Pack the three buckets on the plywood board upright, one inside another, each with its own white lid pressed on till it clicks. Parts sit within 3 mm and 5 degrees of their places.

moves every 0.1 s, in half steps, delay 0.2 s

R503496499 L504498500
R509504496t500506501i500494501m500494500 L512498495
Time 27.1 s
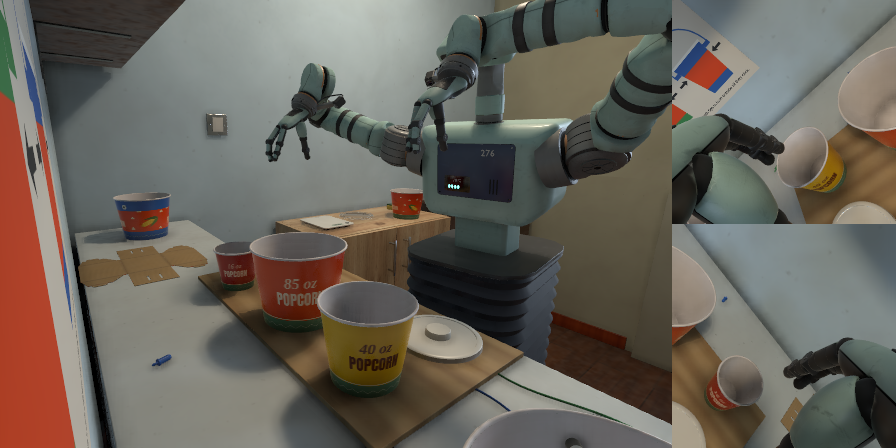C512 R476509468500600500429500430081t513490603i518589604m503590605e491478558 L540502406500600500571500570080t513510603i518411604m503410605e614457373

R518514487t500511501i500489501m500488500 L526496487
R531528474t500511501i500488501m500488500 L547496473
R545542461500498500500t500512500i500489500m500488500 L568498460
R553552454500496500500t500511500i500489500m500488500 L580498451
R558558450500494500500t500502500i500499500m500499500 L586496447
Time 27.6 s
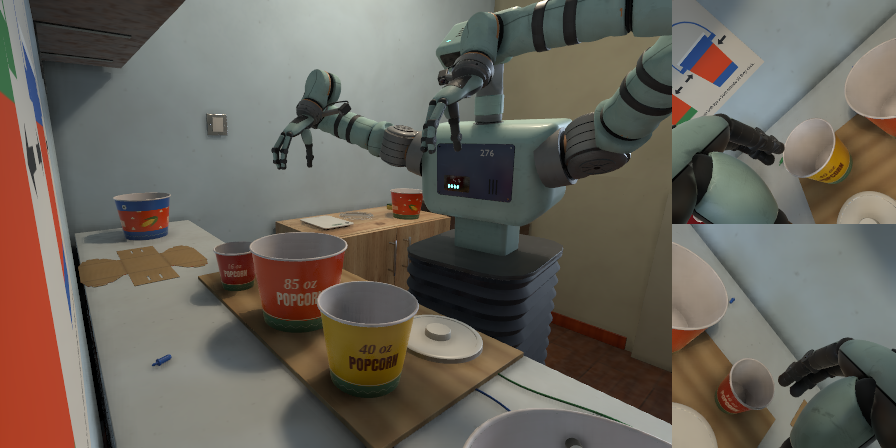C512 R481516462500600500429500430062t513502605i518576606m503577605e487480552 L550502400500600500571500570080t513510603i518411604m503410605e626459370

R558562450500492500500t500507500i500496500m500497500 L589496446
R558562450500490500500t500504500i500497500m500496500 L588498448
R558562450497490501500t500504500i500496500m500495500 L587498450
R557562451497490501500i500500499m500499500 L582496451
R557560451500490500500t500506499i500496499m500498499 L567496462
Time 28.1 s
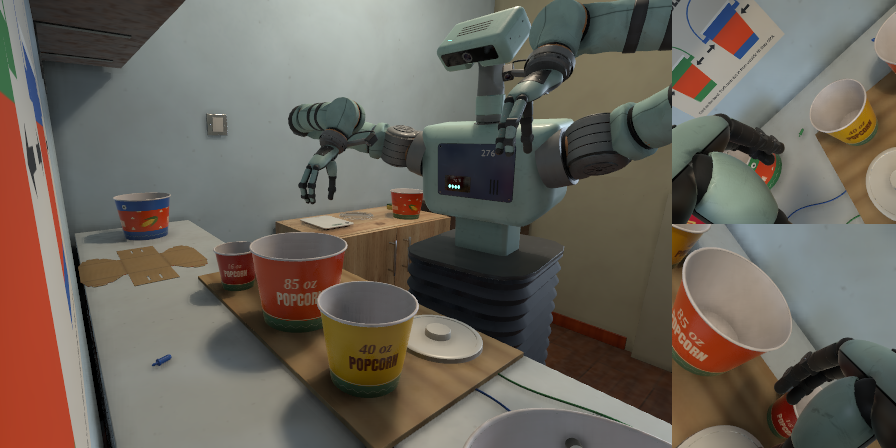C512 R497534448500600500434500424046t513510605i518568606m503569605e476488531 L573502386499600500571500570080t513510603i518411604m503410605e658469370

R558560450500490500500t500501500i500499500m500499500 L549496474
R555564450498490499500t500504500i500497500m500497500 L527498485
R552568456498492499500t500498500i500501500m500499500 L509498496
R543570464498494499500 L502496501
R531574474498494499500i500501500m500501500
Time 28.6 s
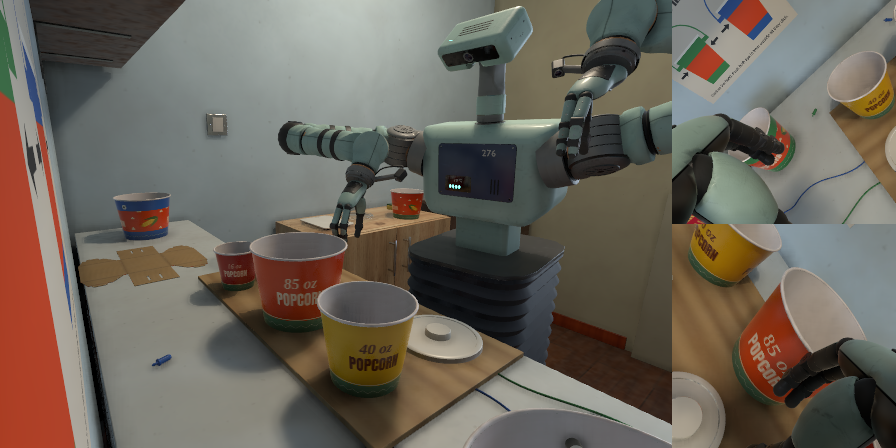C512 R512553433500600500441500419040t513514604i518566605m504566605e474502506 L585502379500600500571500570080t513510603i518411604m503410605e672474376

R519566486
R509546496499498502500
R504526502
R501510503
hold
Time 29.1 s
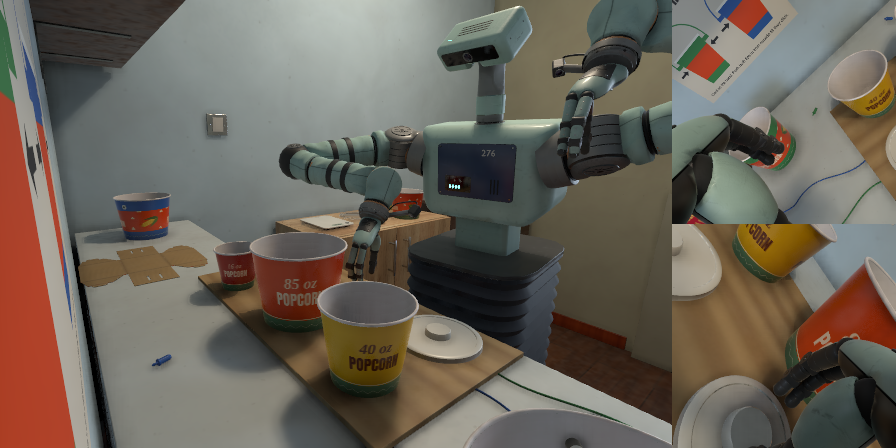C512 R517568429500600500444500417043t513512604i518567605m504567605e476515499 L585502379500600500571500570080t513510603i518411604m503410605e672474376

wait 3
R501496503
R500494504 L500494504
R500494504
L502496505
hold
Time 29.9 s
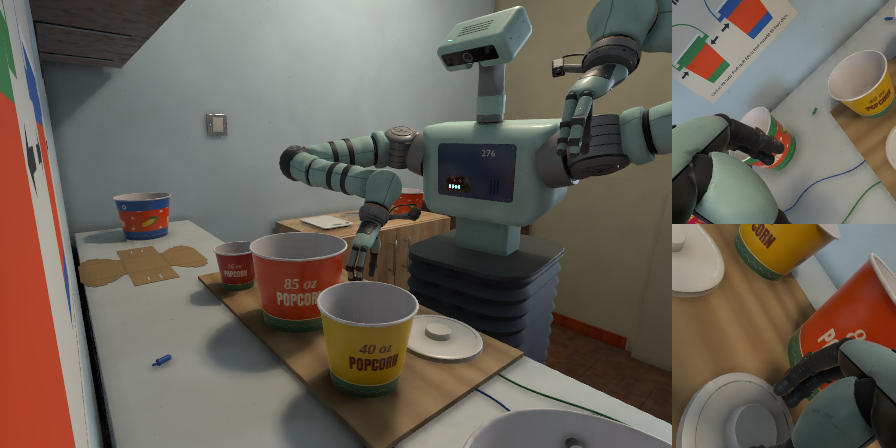C512 R517568429500600500444500417043t513511604i518567605m503567605e476515499 L585501379500600500571500570080t513510603i518411604m503410605e672474376

L501496503
hold
R501508503
R501518503
R499520502
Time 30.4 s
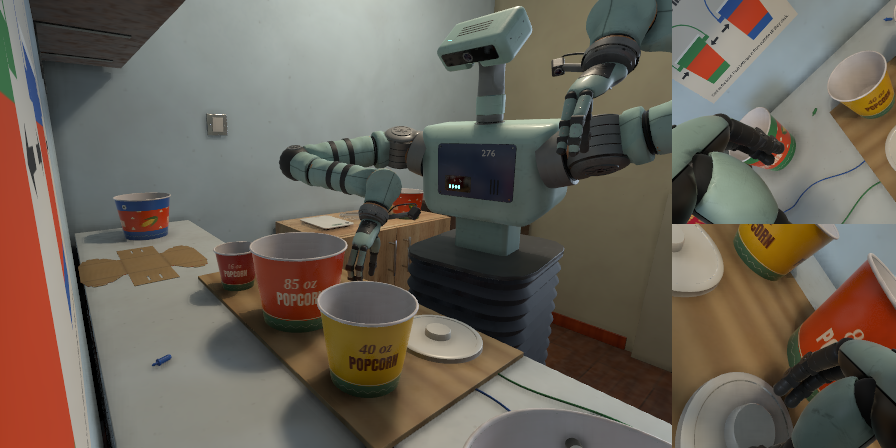C512 R517569429500600500444500417043t513511604i518567605m504567605e476515499 L585501379500600500571500570080t513510603i518411604m503410605e672474376

R501516503
R502510501
R502506501
hold
hold
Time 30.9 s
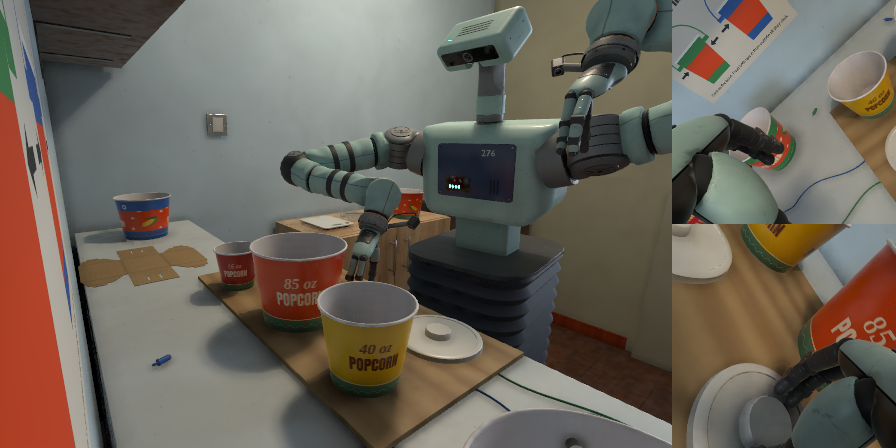C512 R517574429500600500444500417043t513511604i518567605m504567605e476519500 L585501379500600500571500570080t513510603i518411604m503410605e672474376

hold
Rt500505500i500495500m500495500
hold
Rt500505500i500495500m500495500
Rt500501500i500496500m500495500
Rt500502500i500499500m500499500
Rt500507499i500497499m500499499
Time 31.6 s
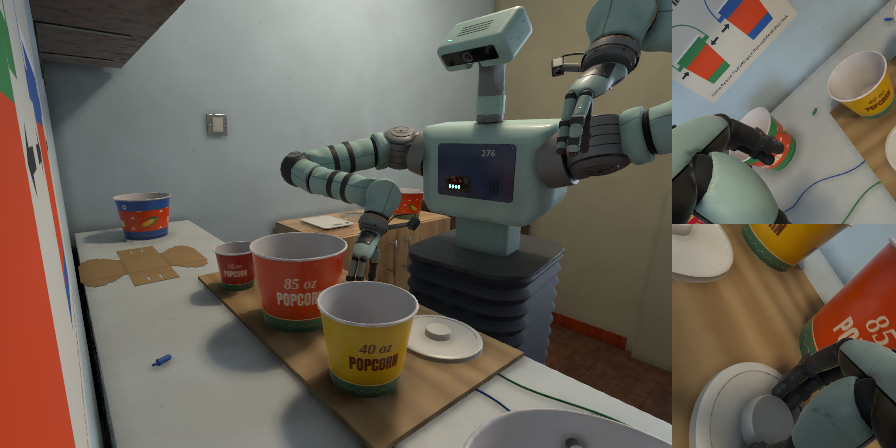C512 R517574429500600500444500417036t513514604i518562605m503562606e476519500 L585501379500600500571500570080t513510603i518411604m503410605e672474376

Rt501513498i500495499m500498499
Rt501513498i500494499m500497499
R501490503t501512498i500493499m500495499
R503478504i499492499m500494499
R505460507
R507438508e494450494
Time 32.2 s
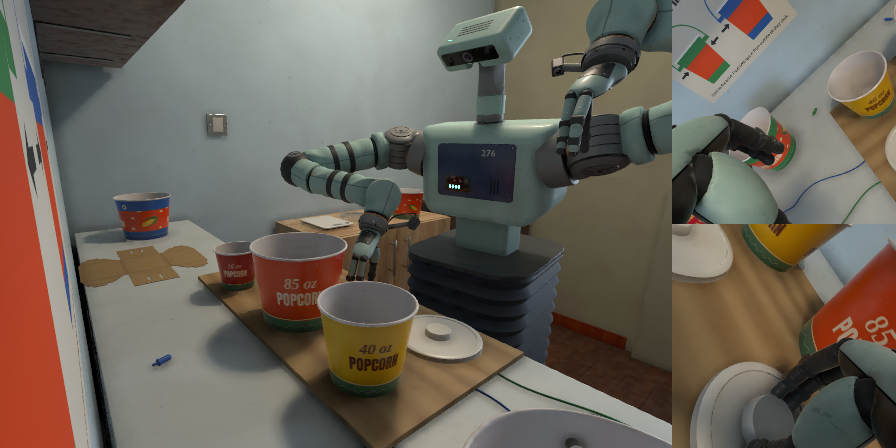C512 R517572429500600500444500417034t513516604i518562605m503563605e476518500 L585501379500600500571500570080t513510603i518411604m503410605e672474376

R507418508
R507404508
R498398512
R481398514
R459410516
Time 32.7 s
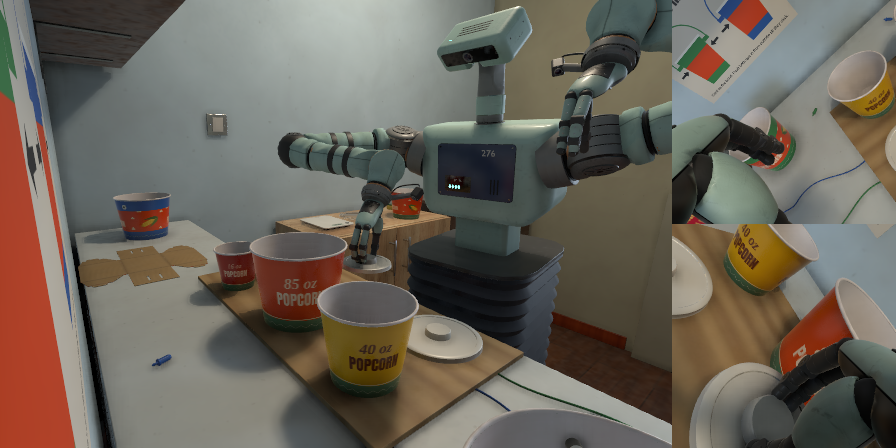C512 R518552431499600499444499417033t513516604i517562605m503562605e475499500 L585501379500600500571500570080t513510603i518411604m503410605e672474376

R433428518
R415450517
R404472516
R398490515t499512498i500493499
R399500513
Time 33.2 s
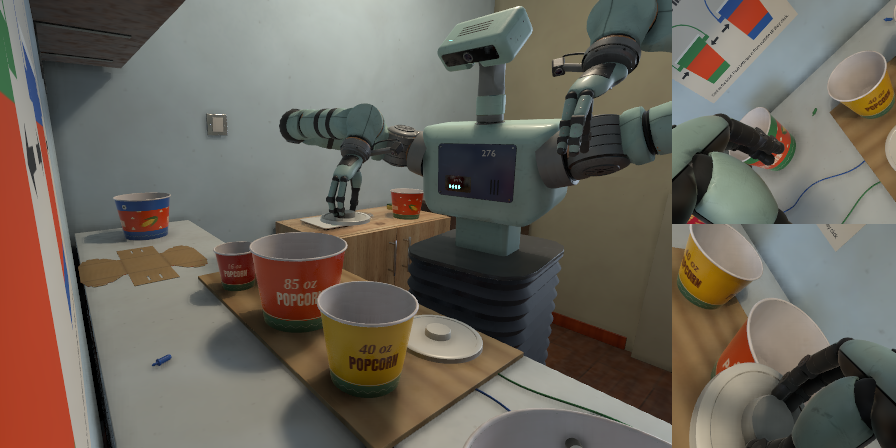C512 R502533435500600500444500417033t513516604i517562605m503562605e474491520 L585501379500600500571500570080t513510603i518411604m503410605e672474376

R399506513
R399508513
R399508513
R399510513
R404516513
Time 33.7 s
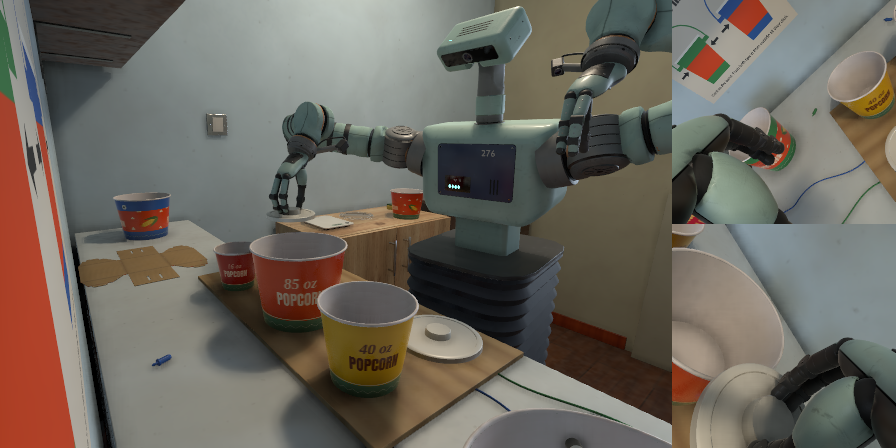C512 R473534438500600500444500417033t512516604i518562605m503562605e475495532 L585501379500600500571500570080t513510603i518411604m503410605e672474376

R411522512
R432526508
R460526506
R483518502
R496508503
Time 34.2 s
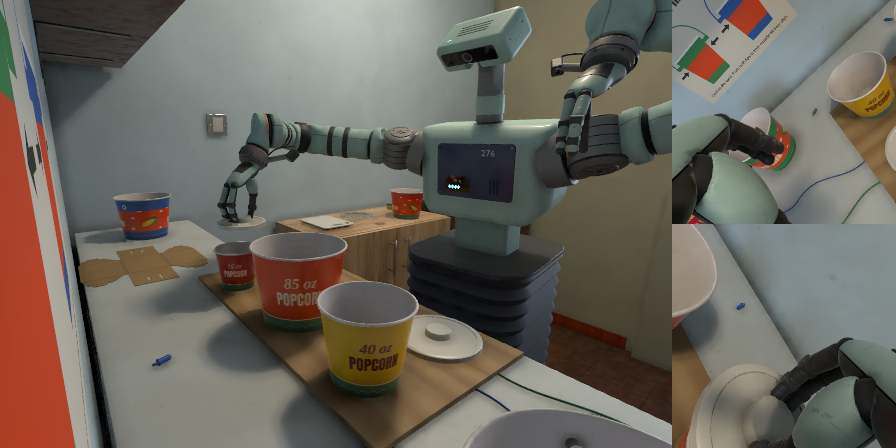C512 R449541441500600500444500417033t512516604i518562605m503562605e475499533 L584501379500600500571500570080t513510603i518411604m503410605e672474376

R502500501
hold
L502498501
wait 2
R504496500
hold
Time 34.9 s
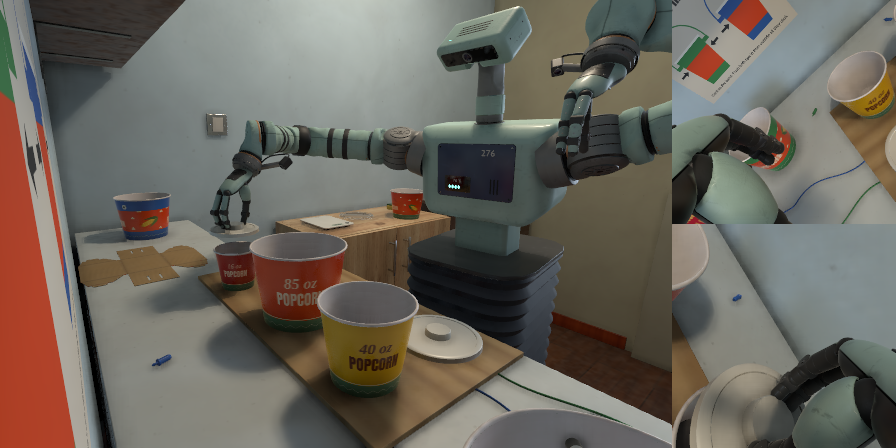C512 R448543441500600500444500417033t512516604i518562605m503562605e475500533 L585501379500600500571500570080t513510603i518411604m503410605e672474376

hold
hold
R503514499
R505532498498500499500
R504538500t502512498
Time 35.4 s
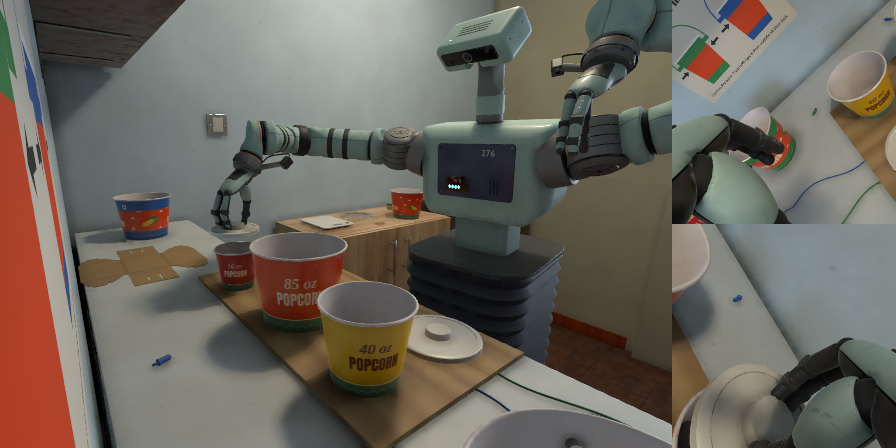C512 R448544440500600500444500417033t512516604i518562605m503562605e475501533 L585501379500600500571500570080t513510603i518411604m503410605e672474376

R504538502
R501530503
R502522501
R502520501
R504524502
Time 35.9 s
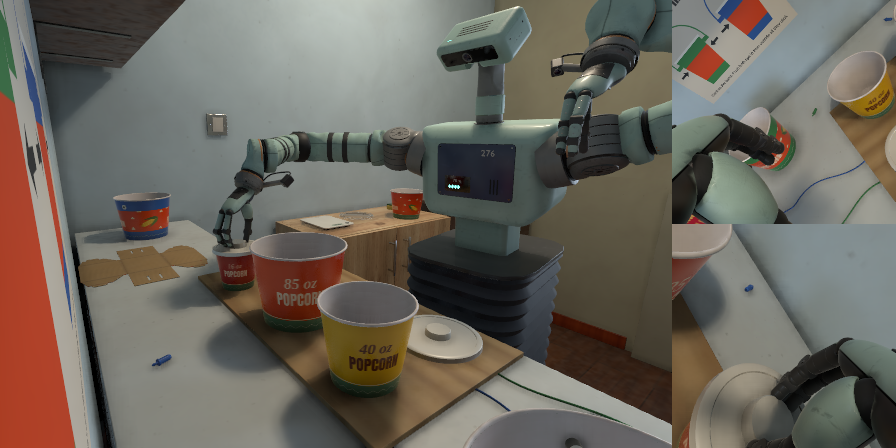C512 R449553440500600499444499417033t513516604i518561605m503562605e475505533 L585501379500600500571500570080t513510603i518411604m503410605e672474376

R502524501500500500500
hold
hold
hold
hold
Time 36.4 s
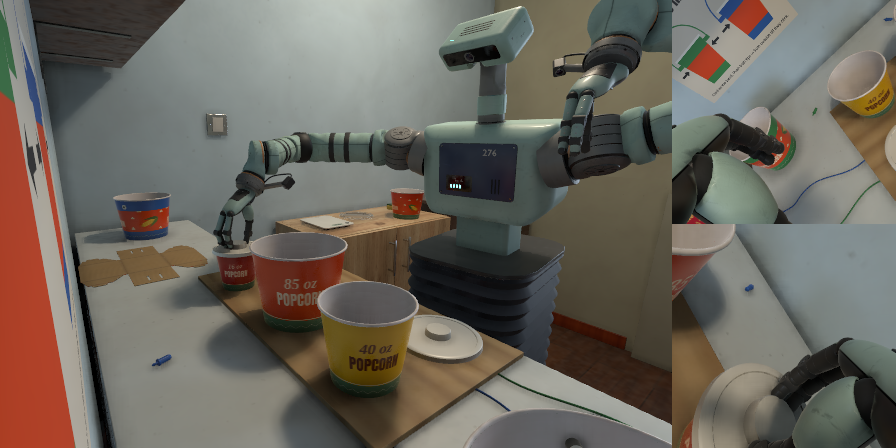C512 R449553440500600499444499417033t512516604i517561605m503562605e475505533 L585501379500600500571500570080t513510603i518411604m503410605e671474375

R499510502
R499496502
R501476503
R503452504
R505426503
R508408498
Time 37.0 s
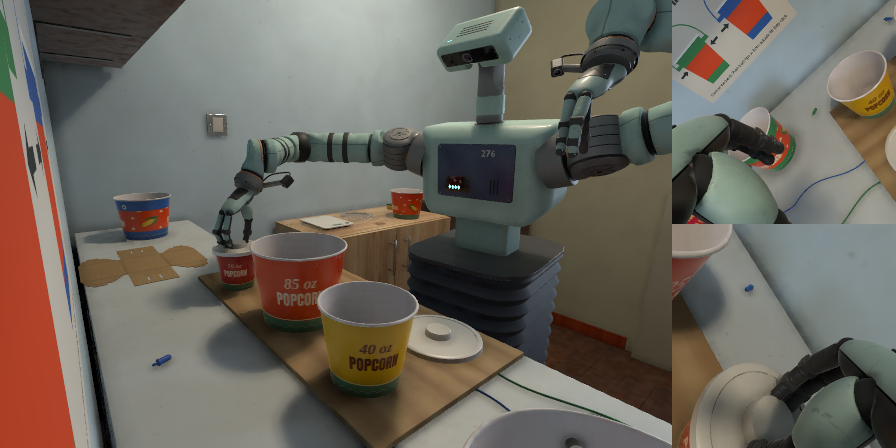C512 R448551440500600499444499417033t513516604i518562605m503562605e475503533 L584501379500600500571499570080t513510603i518411604m503410605e672474376

R514400487t499512498m501496499
R520400477
R530410462
R541420450
R553436438
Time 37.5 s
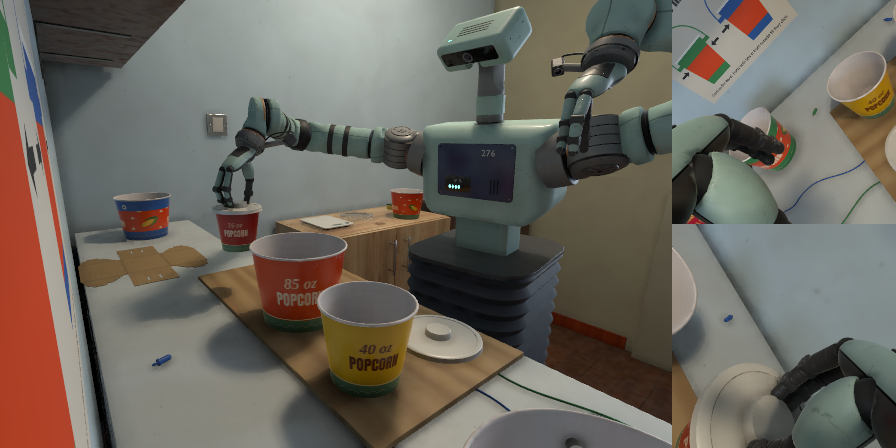C512 R452526436500600499444499417033t512516604i518562605m504563605e475493527 L585501379500600500571500570080t513510603i518411604m503410605e672474376

R562452429
R567466425
R566480422500500500500
R567486420
R568488419
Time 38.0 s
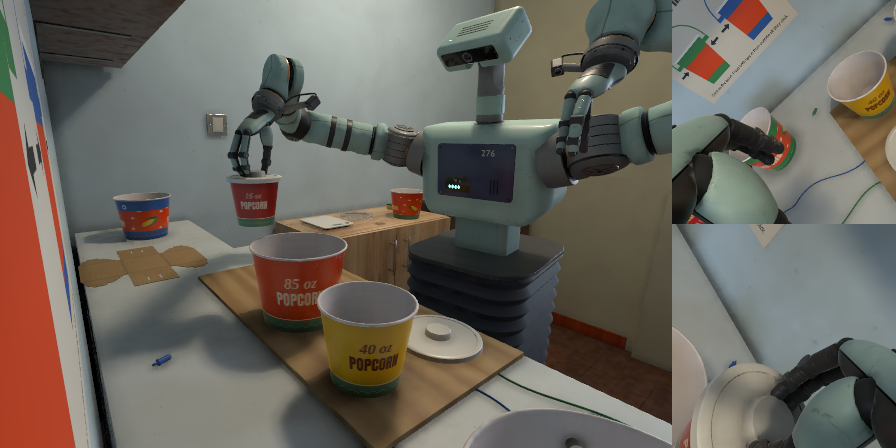C512 R468512417500600499444499417033t512516604i518562605m504563605e475487506 L585501379500600500571500570080t513510603i518411604m503410605e672474376

R567488420
R568488423
R569488421
R567488420
R566490422
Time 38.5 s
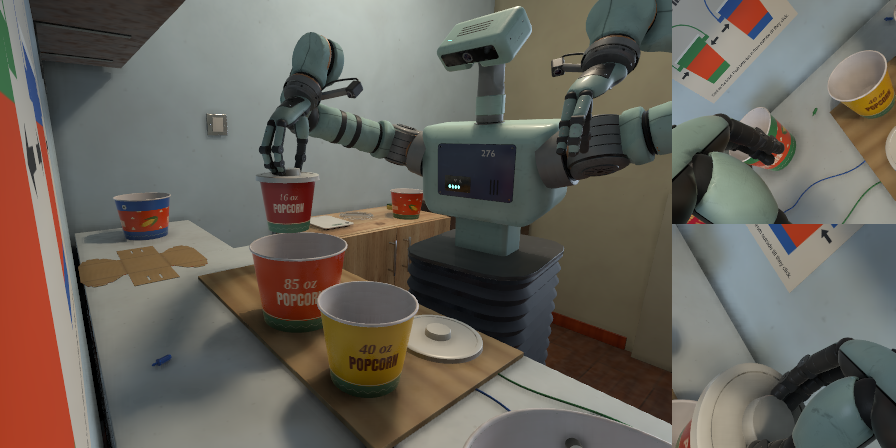C512 R486509394500600500444500417033t512516604i518562605m504563605e484483482 L585501379500600500571500570080t513510603i518411604m503410605e672474376

R566496422
R564504421t502512498m500495499
R562516425
R552534439
R539548455
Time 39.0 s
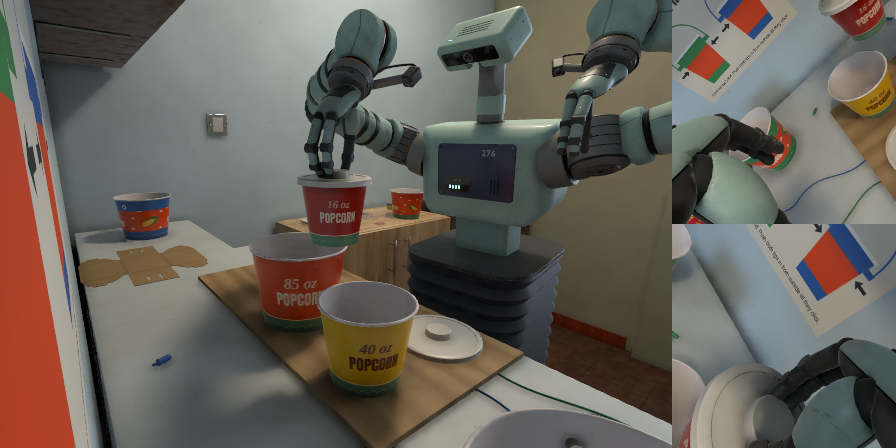C512 R505509371500600500444500417033t512516604i518562605m504563605e502482460 L585501379500600500571500570080t513510603i518411604m503410605e672474376

R521546475
R506536494
R499518502500500500500
hold
hold
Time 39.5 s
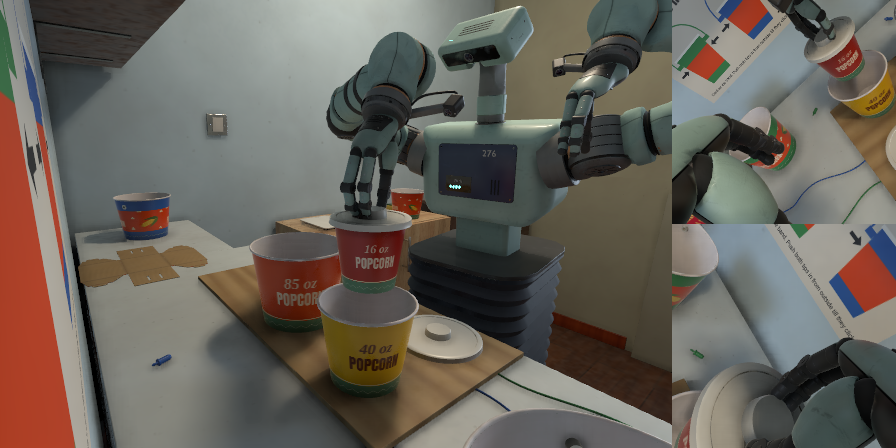C512 R512521362500600500444500417033t513516604i518562605m503562605e508488454 L585501379500600500571500570080t513510603i518411604m503410605e672474376

hold
R500498504
hold
R500498504
hold
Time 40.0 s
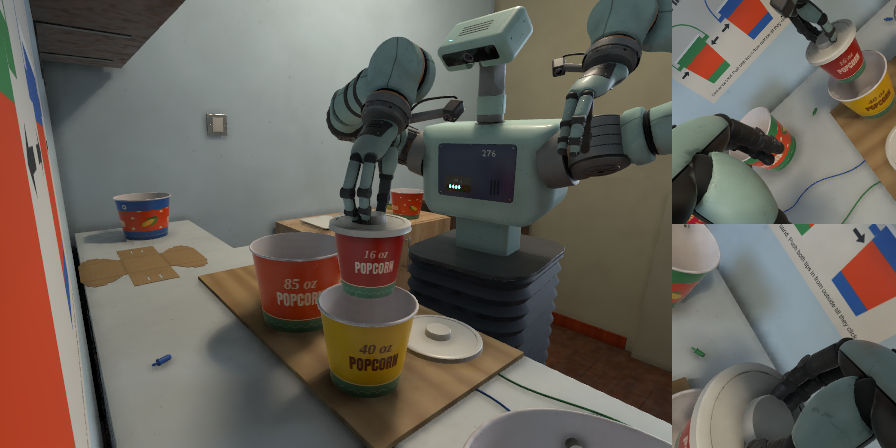C512 R512521362500600500444500417033t513516604i518562605m503562605e508488454 L585501379500600500571500570080t513510603i518411604m503410605e672474376

R501500503t500512498
R501514503
R503534504
R502560505
R500578504e491540500
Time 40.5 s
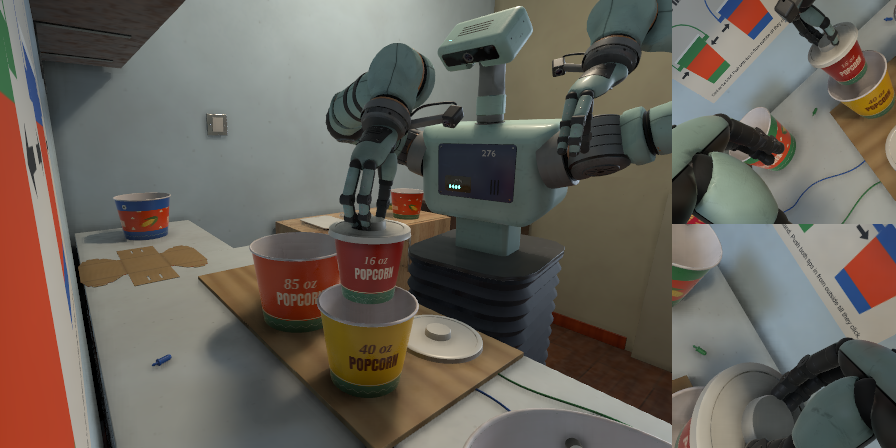C512 R512525362500600500444500417033t513516604i518562605m503563605e507490454 L585501379500600500571500570080t513510603i518411604m503410605e672474376

R501586503e495542502
R501582503e499544497
R500562504e499536502
R500542504
R501526503497500501500
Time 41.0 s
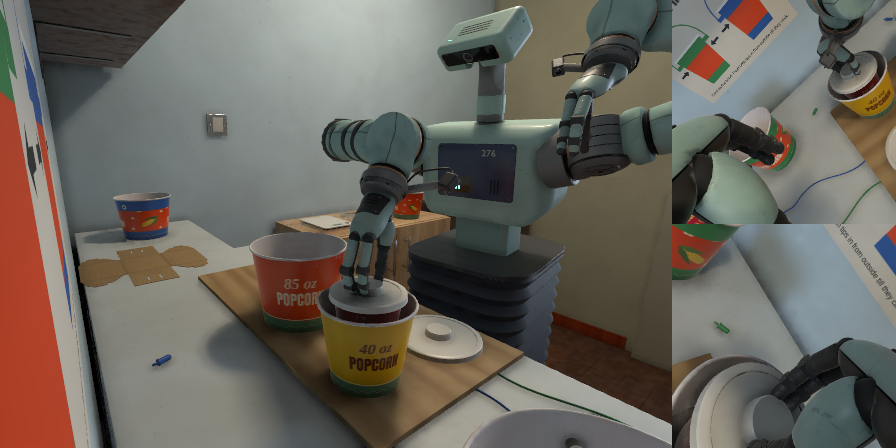C512 R512547362500600500444500417033t513516604i518562605m503563605e505501454 L585501379500600500571500570080t513510603i518411604m503410605e672474376

R500514504
R500504504
hold
R501498503
hold
Rt499508499i500495499m500497499
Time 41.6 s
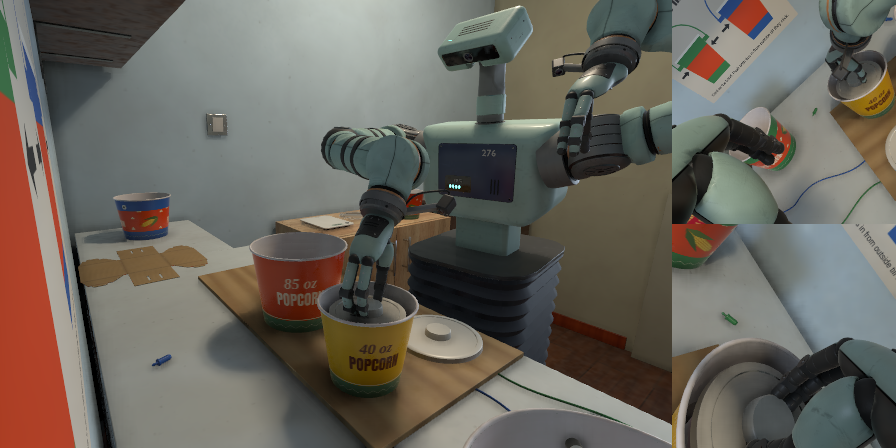C512 R512552362499600499444499417033t513516604i518562605m503563605e505503454 L585501379500600500571500570080t513510603i518411604m503410605e672473376

Rt500502500i500499500m500499500
Rt500499500i500501500m500501500
Rt500499500i500502500m500502500
Rt500498500i500502500m500502500
Rt500498500i500502500m500503500
Rt500496500i500503500m500504500
Rt500496500m500504500
Rt500496500
Rm500503500
R500496504t500497500
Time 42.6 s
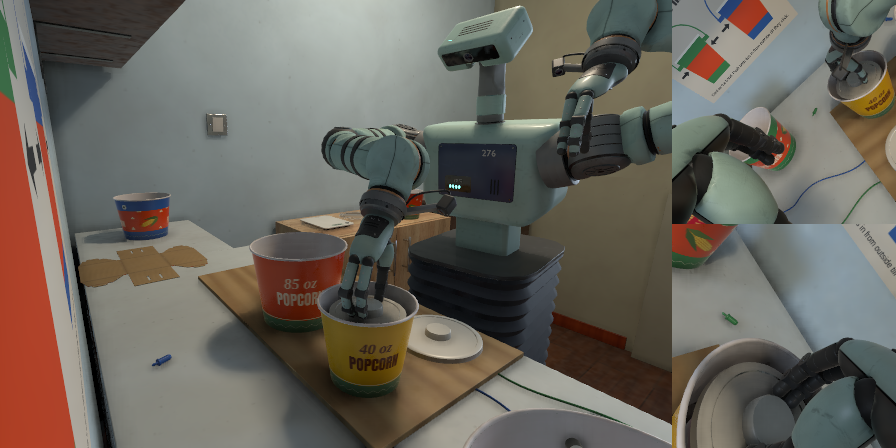C512 R512552362499600499444499417043t513511604i518566605m503568605e505504454 L585501379500600500571500570080t513510603i518411604m503410605e672474376

R500488504
R503476504t500499500m500499500
R504468505t500502500i500501500m500498500
R511464513
R532464529
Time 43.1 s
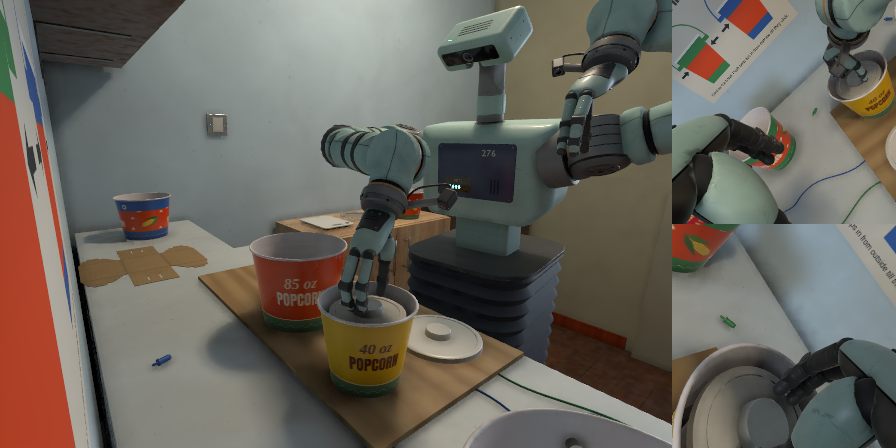C512 R513547362499600499444499417045t513510605i518567605m503568605e505501454 L585501379500600500571500570080t513510603i518411604m503410605e672474376

R555466544m500499500
R570480555
R576498560503500499500e493478508
R576514560
R572532556
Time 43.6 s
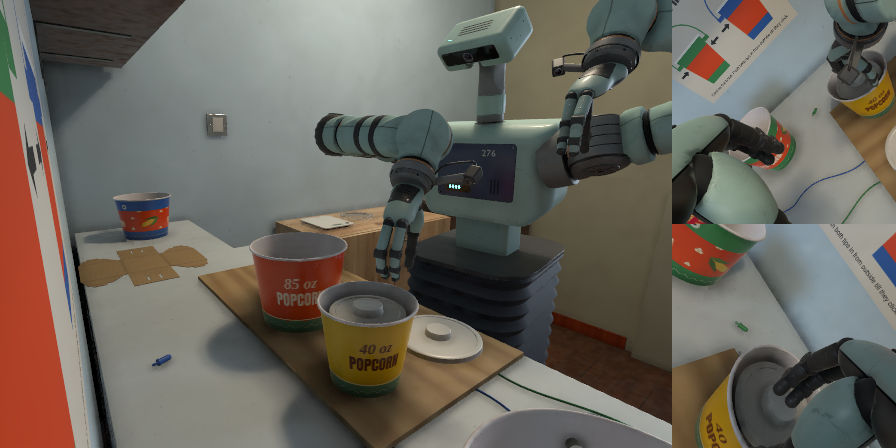C512 R528542373499600499444498417044t513511605i518567605m503567605e501495457 L585501379500600500571500570080t513510603i518411604m503410605e672474376

R561554547
R548572538
R529580525
R516576516501500498500
R509558509
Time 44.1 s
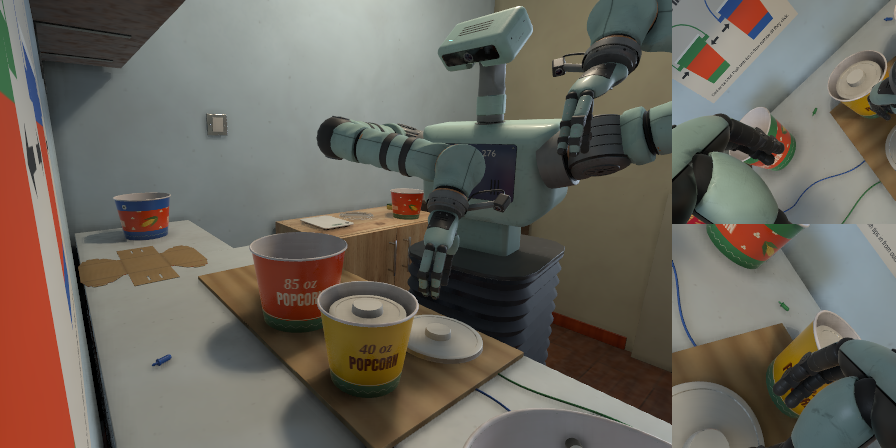C512 R543561385499600500444499417044t513511605i518567605m503567605e503501455 L585501379500600500571500570080t513510603i518411604m503410605e672474376

R504538505
R503518504
hold
hold
hold
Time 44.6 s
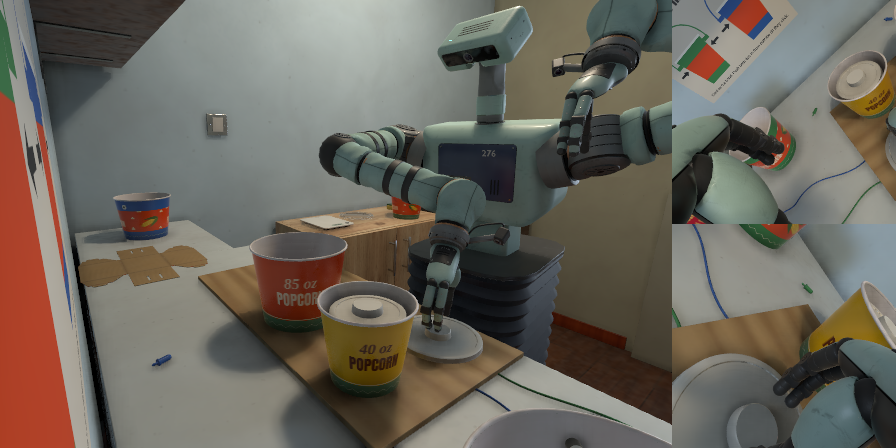C512 R544569385500600500444500417044t513511605i518567605m503567605e504507455 L585501379500600500571500570080t513510603i518411604m503410605e672474376

hold
R498496504
R495496504
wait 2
R501498503
R503506504
R503516504
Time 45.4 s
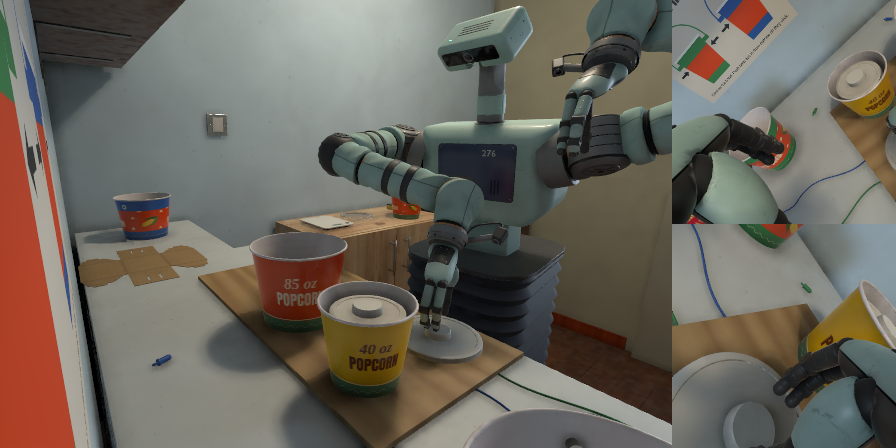C512 R543569385500600500444500417044t513511605i518567605m503567605e504507455 L585501379500600500571500570080t513510603i518411604m503410605e672474376

R503518504
R501514503
R501508503
R501504503
hold
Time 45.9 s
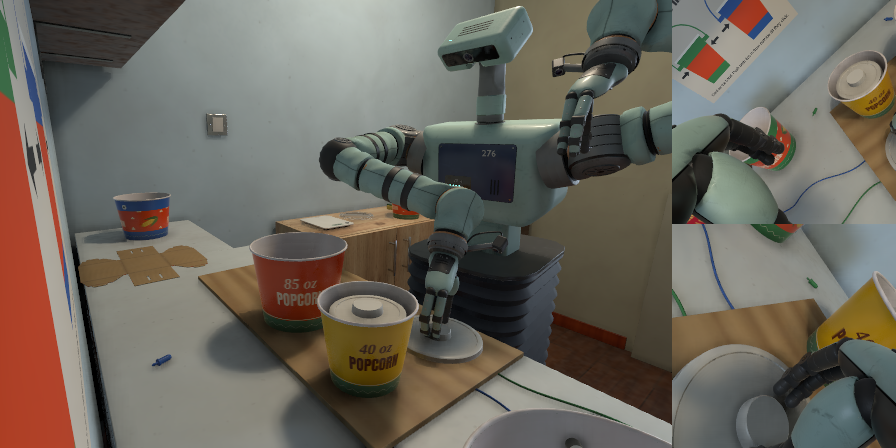C512 R544573385500600500444500417044t513511605i518567605m503567605e504510455 L585501379500600500571500570080t513510603i518411604m503410605e672474376

hold
hold
Rt500505500i500495500m500495500
hold
Rt500505500i500495500m500495500
Rt500504500i500495500m500495500
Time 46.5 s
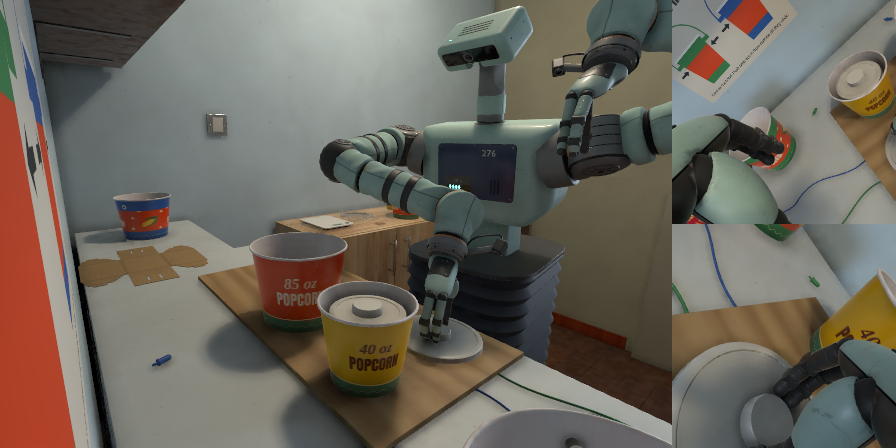C512 R544574385500600500444500417037t513514605i518563605m503563605e504510455 L585501379500600500571500570080t513510603i518411604m503410605e672474376

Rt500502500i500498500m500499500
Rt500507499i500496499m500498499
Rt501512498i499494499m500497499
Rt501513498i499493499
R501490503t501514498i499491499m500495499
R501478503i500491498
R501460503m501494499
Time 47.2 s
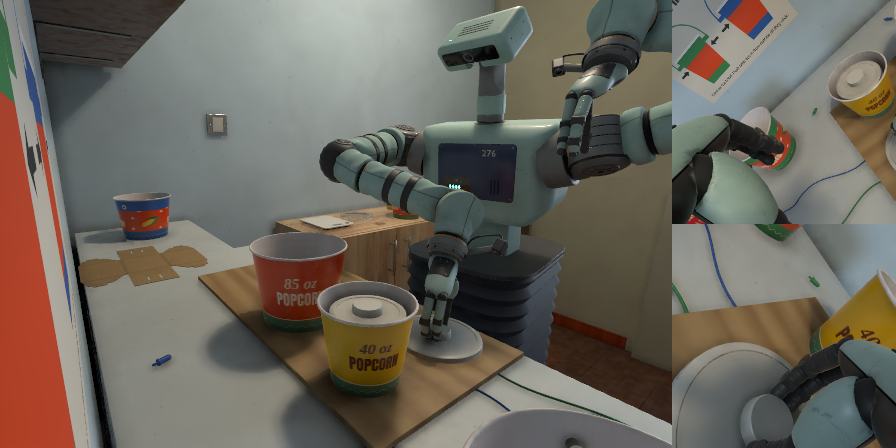C512 R544573385500600500444500417034t513516605i518562606m503562605e504510455 L585501379500600500571500570080t513510603i518411604m503410605e672474376

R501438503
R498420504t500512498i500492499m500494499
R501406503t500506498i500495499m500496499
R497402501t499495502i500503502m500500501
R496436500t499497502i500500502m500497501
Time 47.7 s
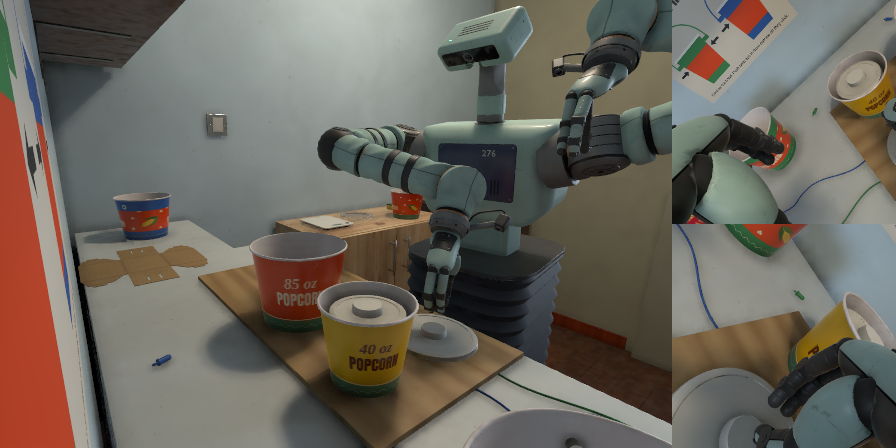C512 R544558385500600500444500417013t514529603i518553604m504556604e503499456 L585501379500600500571500570080t513510603i518411604m503410605e672474376

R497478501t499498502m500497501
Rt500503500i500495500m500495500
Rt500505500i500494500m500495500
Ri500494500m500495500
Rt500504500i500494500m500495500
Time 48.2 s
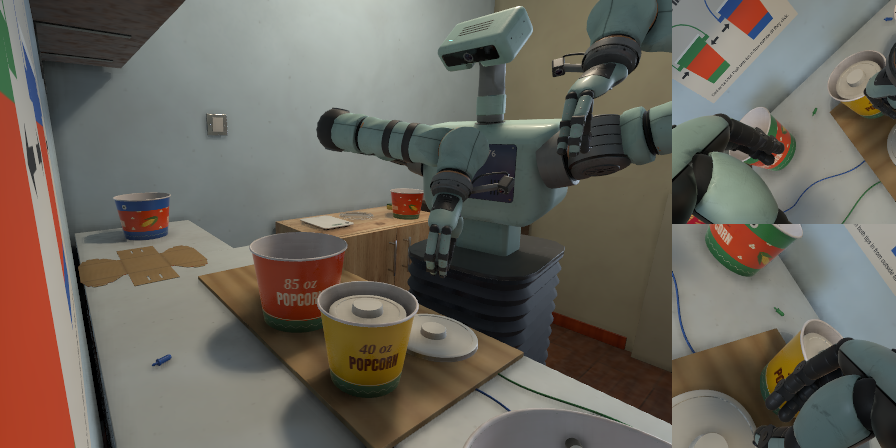C512 R543548385500600500444500417011t513528604i518551606m504552605e503494456 L585501379500600500571500570080t513510603i518411604m503410605e672474376

Rt500504500i500493499m500495500
R500498504t500496500i500502500m500504500
R496502507t500490500i500515500m500511500
R495512509t500484500i500518500m500516500
R498536508t500483500i500519500m500513500
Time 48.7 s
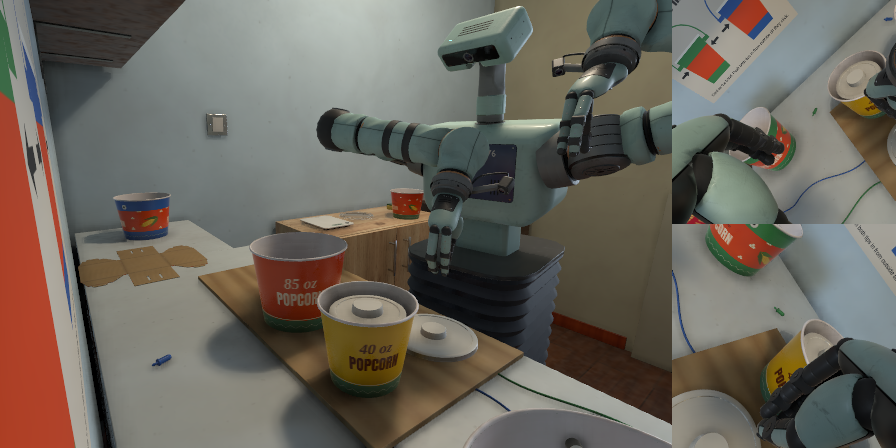C512 R543548385500600500444500417008t513529604i518548606m504550605e502494457 L585501379500600500571500570080t513510603i518411604m503410605e672474376

R499556506m500512500
R497566505m500507500
R498566504
R501552503
R500534504
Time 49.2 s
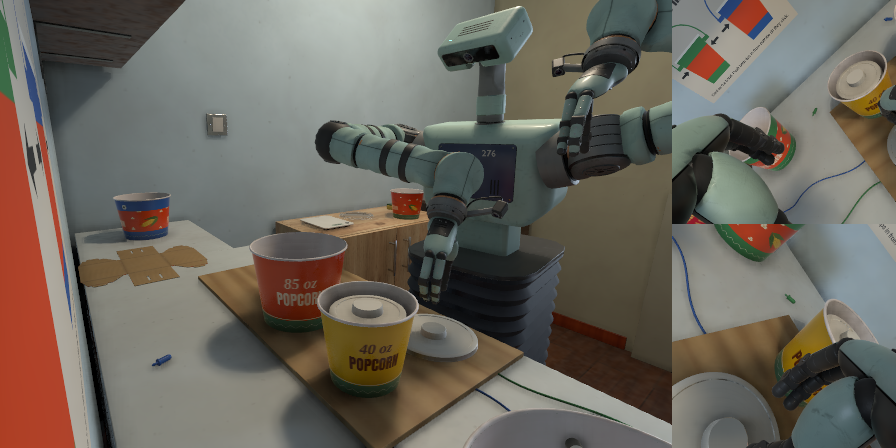C512 R542562386500600500444500417041t513513604i518566606m504566605e502504456 L585501379500600500571500570080t513510603i518411604m503410605e672474376

R500514504
hold
hold
R501498503
R499508502
R499516502
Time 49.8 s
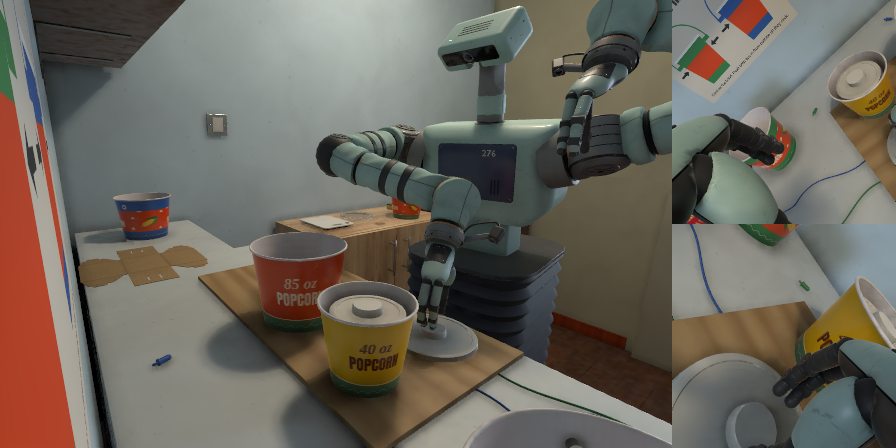C512 R542568386500600500444500417042t513512604i518567606m504567605e502508456 L585501379500600500571500570080t513510603i518411604m503410605e672474376

R501516503
R501514503
R501510503
R501504503
hold
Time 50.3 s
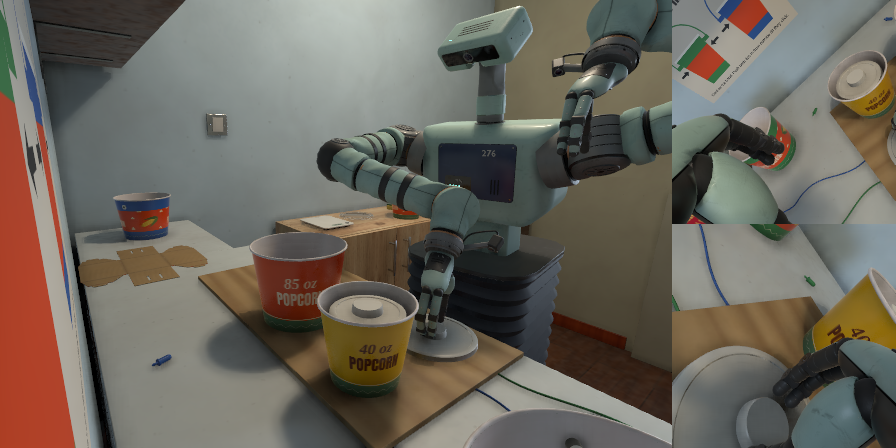C512 R542573386500600500444500417042t513512604i518567606m504567605e503511456 L585501379500600500571500570080t513510603i518411604m503410605e672474376

hold
Rt500504500i500497500m500497500
Rt500506500i500495500m500495500
Ri500494500m500495500
Rt500505500i500494500m500495500
Rt500502499i500497499m500499499
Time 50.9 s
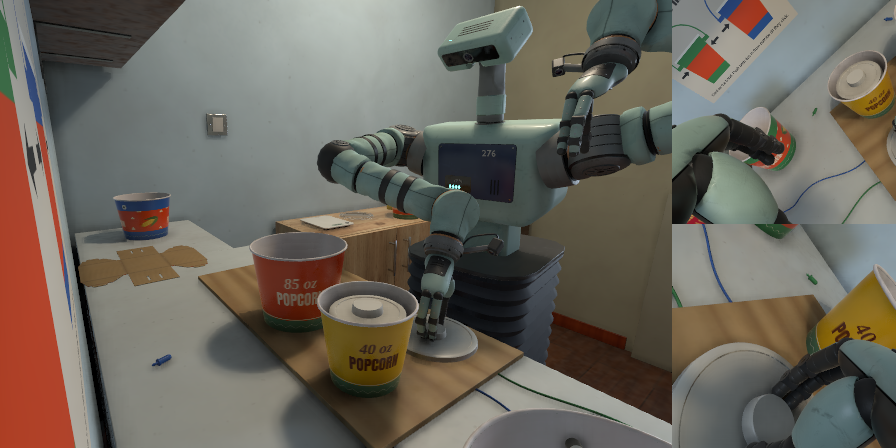C512 R542574386500600500444500417036t513515605i518563606m504564606e503511456 L585501379500600500571500570080t513510603i518411604m503410605e672474376

Rt500508499i500495499m500498499
Rt501513498i500493498m500497499
hold
Rt501513497i499492498m500496499
R500484504m500495499
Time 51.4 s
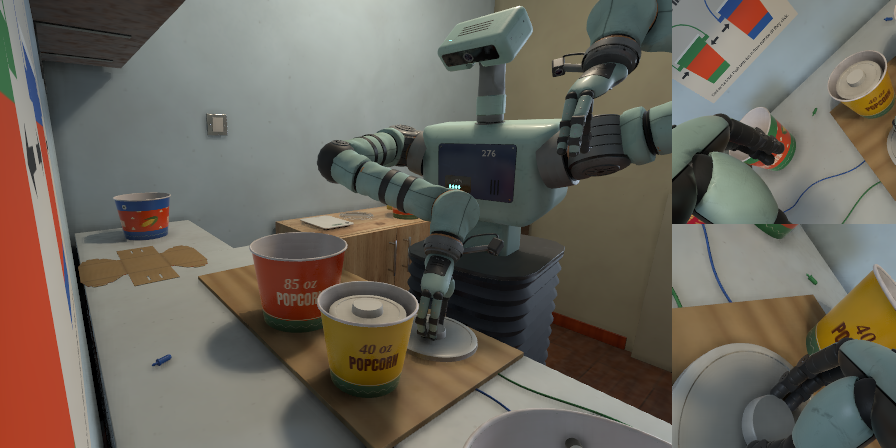C512 R542574386500600500444500417034t513516604i518562605m503563605e503511456 L585501379500600500571500570080t513510603i518411604m503410605e672474376

R500468504
R501450503i500491499
R501430503
R499412502
R497402501
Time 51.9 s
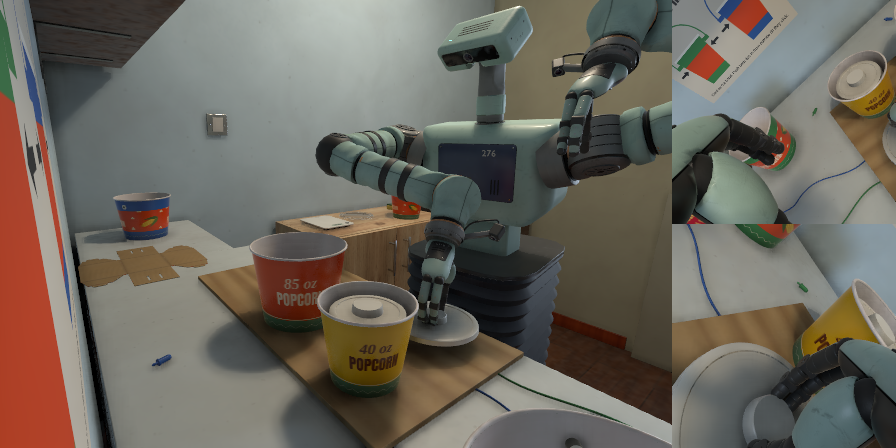C512 R542563386500600500444500417033t513516604i518562606m503563605e502504456 L585501379500600500571500570080t513510603i518411604m503410605e672474376

R493400496
R483406489
R463430472
R445458456
R431482443
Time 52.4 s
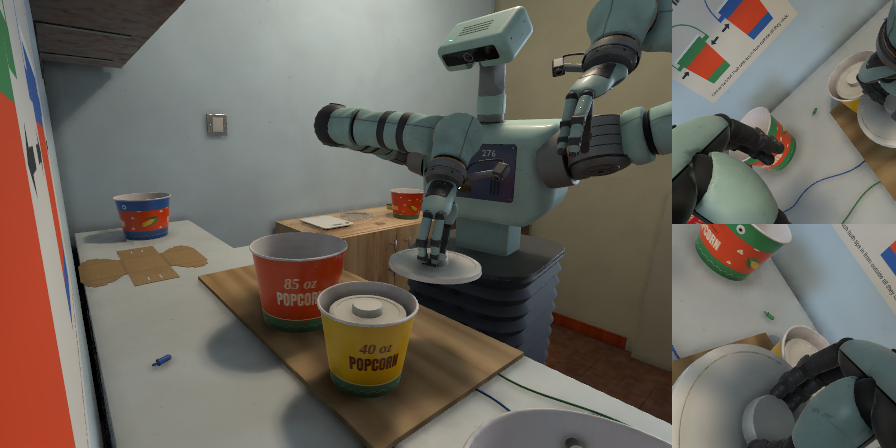C512 R538539382500600500444500417033t513516604i518561606m503563605e501491458 L585501379500600500571500570080t513510603i518411604m503410605e672474376

R424498440
R425504440
R432502446
R449502460
R467502477
